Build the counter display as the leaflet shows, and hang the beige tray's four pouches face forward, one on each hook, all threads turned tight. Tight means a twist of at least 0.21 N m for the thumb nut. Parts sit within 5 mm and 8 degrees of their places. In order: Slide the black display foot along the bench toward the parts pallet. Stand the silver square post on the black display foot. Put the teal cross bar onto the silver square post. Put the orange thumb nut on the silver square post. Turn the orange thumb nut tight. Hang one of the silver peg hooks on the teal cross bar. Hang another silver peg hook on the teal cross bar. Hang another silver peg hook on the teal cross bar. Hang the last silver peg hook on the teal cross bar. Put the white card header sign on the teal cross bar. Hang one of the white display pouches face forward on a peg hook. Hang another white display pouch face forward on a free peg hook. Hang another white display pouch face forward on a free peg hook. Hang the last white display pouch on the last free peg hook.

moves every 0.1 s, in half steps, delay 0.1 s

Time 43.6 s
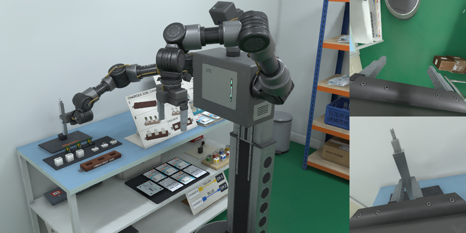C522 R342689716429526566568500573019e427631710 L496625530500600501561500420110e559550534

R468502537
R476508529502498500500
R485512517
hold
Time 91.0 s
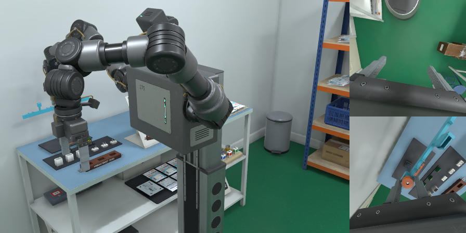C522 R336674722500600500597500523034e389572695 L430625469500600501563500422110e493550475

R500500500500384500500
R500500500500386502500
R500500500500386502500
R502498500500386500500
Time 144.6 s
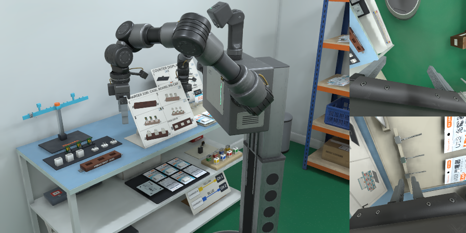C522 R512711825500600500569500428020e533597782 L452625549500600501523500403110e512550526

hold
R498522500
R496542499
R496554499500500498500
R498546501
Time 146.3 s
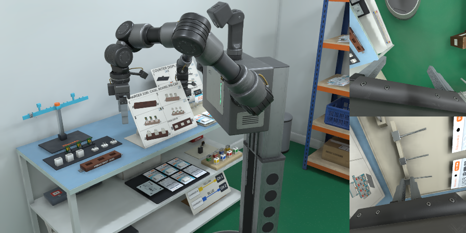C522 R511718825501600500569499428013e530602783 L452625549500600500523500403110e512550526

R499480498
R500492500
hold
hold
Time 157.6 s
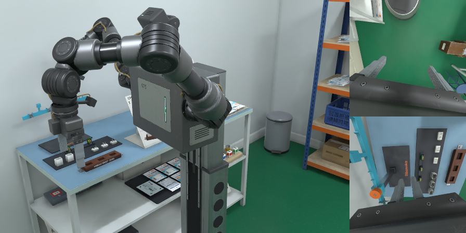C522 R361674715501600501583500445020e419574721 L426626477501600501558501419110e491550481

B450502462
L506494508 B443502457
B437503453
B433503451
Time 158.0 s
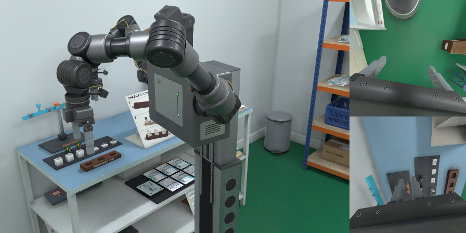C522 R394674744501600501577500436020e455574743 L432625500500600501549500413110e496550497

R504498501 B432503450
B433503452
B435503453
B441503457
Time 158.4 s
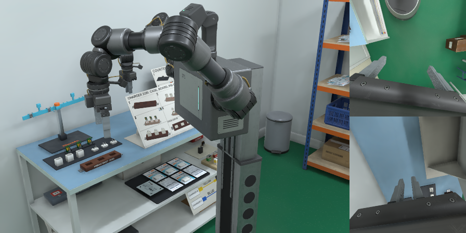C522 R441674774501600501566500425020e500574764 L443625527500600500535500406110e505550514

B449502464
R495500495 B458501471
R493500494 B469501479
L493504494 B480501485
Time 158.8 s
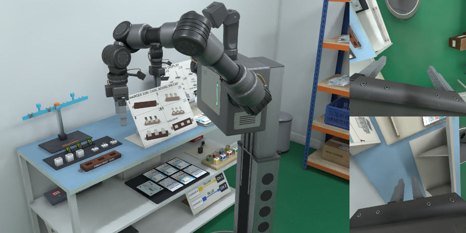C522 R477674791500600500559500419020e530574774 L453624545500600500526500403110e513550525

R491500496 L495504495
hold
L493504496
hold
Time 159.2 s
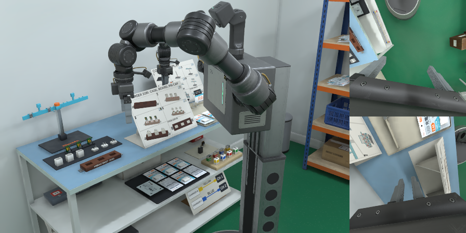C522 R482674793501600501557500418020e534574775 L455625548500600500524500403110e514550526

hold
hold
R503500503
R500500500
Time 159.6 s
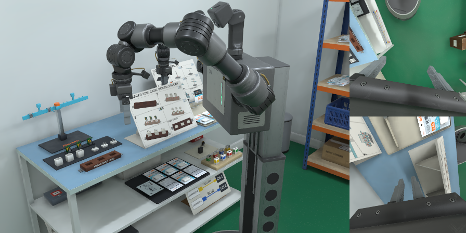C522 R482674793501600501557500418020e534574775 L455625548500600500524500403110e514550526

hold
hold
R503500503
R516508519500498500500
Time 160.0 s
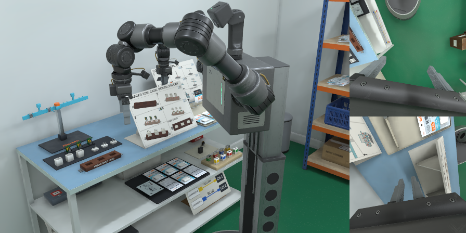C522 R482674793501600501557500418020e534574775 L454625548500600501524500403110e514550526

R529518539500496500500
R545528559500496500500
R555536574500494502500
R566544581500492502500
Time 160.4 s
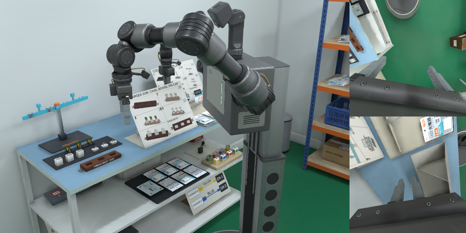C522 R488678801501600500559500419020e536576776 L454625548500600501524501403110e514550526

R569548578500492500500
R572556572500492500500
R569560567502492500500
R569568561502492500500
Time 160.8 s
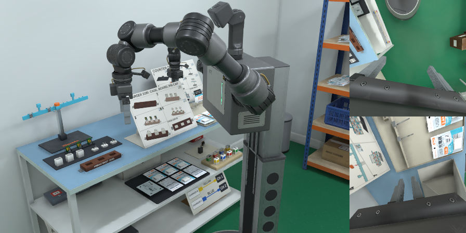C522 R502689817500600499564499423020e537583779 L454625548500600501524501403110e514550526

R568572557502492500500
R566576550500492500500
R558576546500494500500
R546564537502496500500
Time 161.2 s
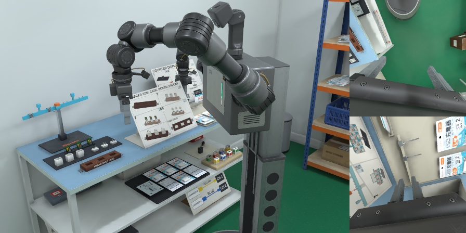C522 R515703829500600499568499427020e537595782 L454625548500600501524501403110e514550526

R532546527
R517522513502498500500
hold
hold
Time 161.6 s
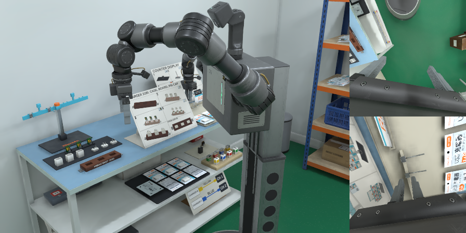C522 R520711834500600500569500428020e536600783 L454625548500600501524500403110e514550526

R500498500
hold
hold
hold
hold
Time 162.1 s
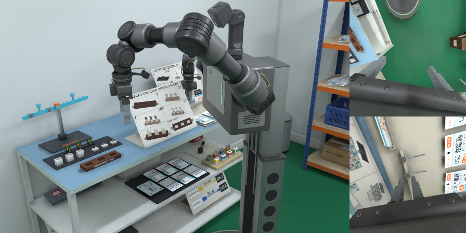C522 R520711834500600500569500428020e536600783 L454625548500600501524500403110e514550526

R500522498
R500544498499500498500
R498554500
R500546502
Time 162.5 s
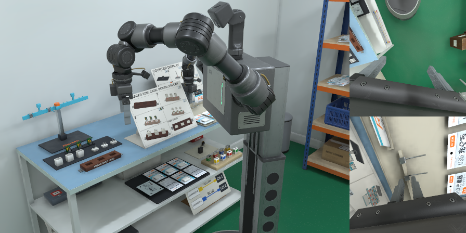C522 R520718833501600499570499428020e533606784 L454625548500600501524501403110e514550526

R500528502
hold
hold
hold
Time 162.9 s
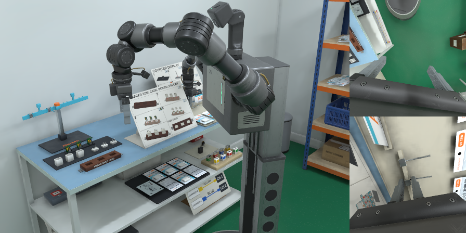C522 R520722833501600499569499428020e532609784 L454625548500600501524500403110e514550526

R500500500500500500480
hold
hold
hold
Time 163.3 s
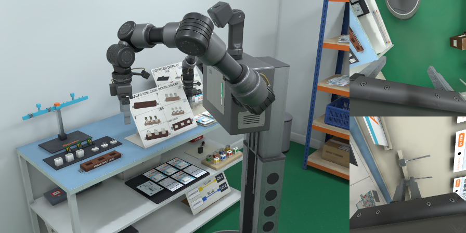C522 R520722834501600499569499428013e532609784 L454625548500600501524500403110e514550526

R500492498
R500480498
R502470500
R502466500
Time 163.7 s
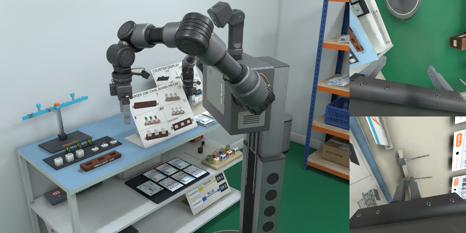C522 R520719834501600500569499428013e533606784 L454625548500600500524500403110e514550526

R500474498
hold
hold
R500500500
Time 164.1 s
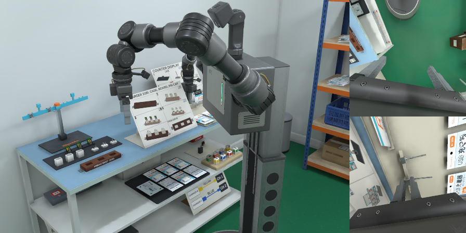C522 R520715833501600499569499428013e534604784 L454625548500600501524500403110e514550526

hold
R500498500
hold
R498496500
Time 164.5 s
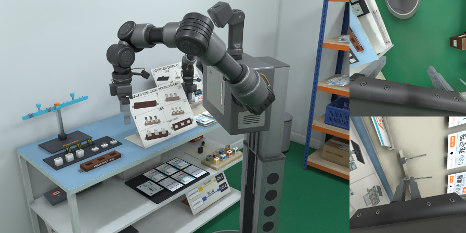C522 R520715833501600499569499428013e534604784 L454625548500600501524500403110e514550526

R493480496500502500500
R482460491
R456448478500504500500
R430448466500506500500
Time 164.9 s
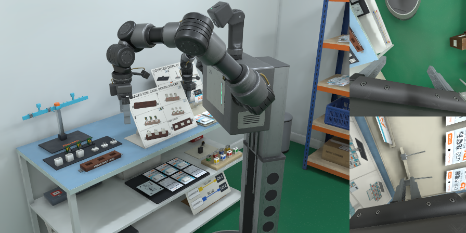C522 R516709832501600500568499427013e535598783 L454625548500600500524500403110e514550526

R414458457500508498500
R414470455500508498500
R427482461500508500500
R447488472
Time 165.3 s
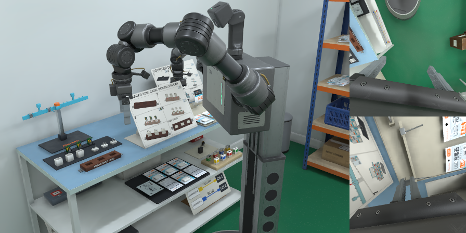C522 R500702823502600500564499423013e531594782 L454625548500600501524500403110e514550526

R472492487
R491496494500502500500
hold
hold
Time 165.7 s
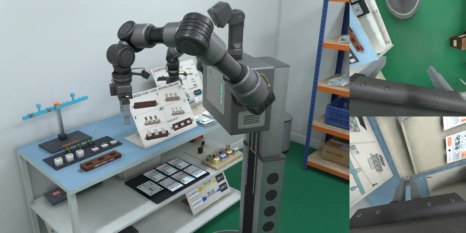C522 R497701821501600500563499422013e530594782 L454625548500600501524500403110e514550526

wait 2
B501500500
B507500504
B519500510
B533500514
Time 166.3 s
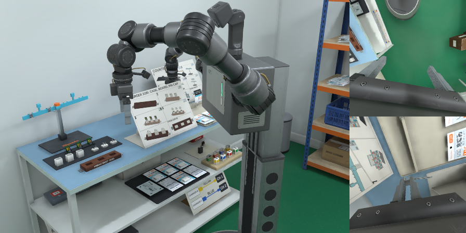C522 R489701818501600500565500424013e523594779 L455624544500600500527500404110e514550523

B546500514
B555500519
R492502498 B561500524
L500500498 B564500527
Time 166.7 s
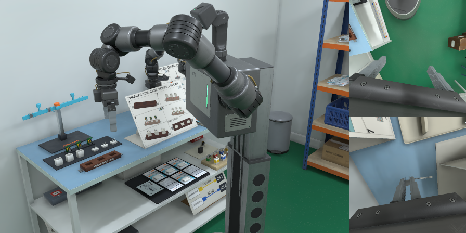C522 R453701804501600501571499429013e491594769 L439625528500600501534500406110e501550512

B562500527
B556500526
B548499523
B537499519
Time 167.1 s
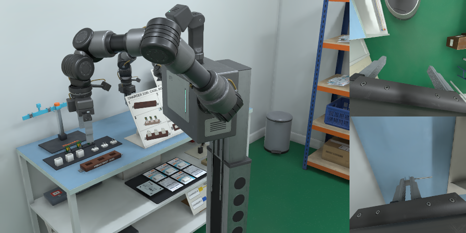C522 R416701787502600501576499435013e457594754 L424626510501600501541501409110e488550500

R509498504 B524499513
L509494506
hold
hold
